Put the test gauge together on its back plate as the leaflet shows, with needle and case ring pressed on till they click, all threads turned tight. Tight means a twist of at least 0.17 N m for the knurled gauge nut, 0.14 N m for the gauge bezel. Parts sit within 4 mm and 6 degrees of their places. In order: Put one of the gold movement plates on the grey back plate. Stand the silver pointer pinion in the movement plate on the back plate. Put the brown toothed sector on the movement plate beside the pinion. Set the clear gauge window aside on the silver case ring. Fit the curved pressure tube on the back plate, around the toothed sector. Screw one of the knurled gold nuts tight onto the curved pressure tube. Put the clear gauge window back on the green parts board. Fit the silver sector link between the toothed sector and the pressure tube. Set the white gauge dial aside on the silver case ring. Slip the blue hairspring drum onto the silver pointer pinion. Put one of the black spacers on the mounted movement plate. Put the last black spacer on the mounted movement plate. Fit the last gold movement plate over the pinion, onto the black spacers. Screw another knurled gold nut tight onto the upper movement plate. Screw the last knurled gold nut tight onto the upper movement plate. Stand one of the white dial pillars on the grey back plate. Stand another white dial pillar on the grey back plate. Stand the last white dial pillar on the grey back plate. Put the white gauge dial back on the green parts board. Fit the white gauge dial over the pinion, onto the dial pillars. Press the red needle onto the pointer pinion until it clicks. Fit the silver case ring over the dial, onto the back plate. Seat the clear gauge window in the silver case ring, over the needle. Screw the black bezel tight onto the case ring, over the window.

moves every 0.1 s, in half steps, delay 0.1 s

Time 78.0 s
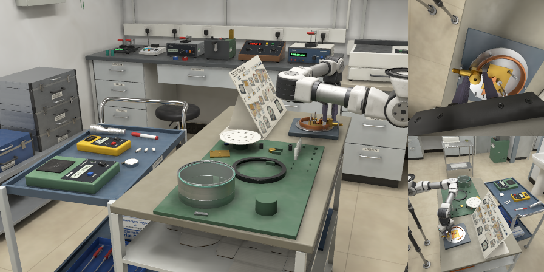C520 R628645684500600499404500472029e572588613

R500500500501390503500
R500500500500390500500
R502500501500390500500
R500500500500390500500
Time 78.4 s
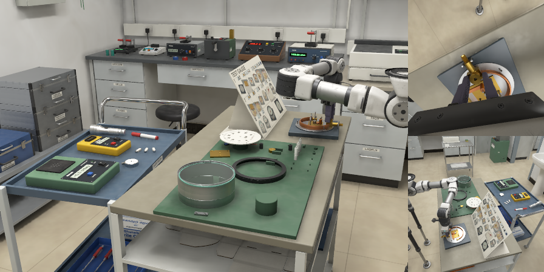C520 R628645684500600500453499412029e573585613

R500500500502390501500e499494497
R500500500502390501500
R500500500500392500500
R500500500500392500500
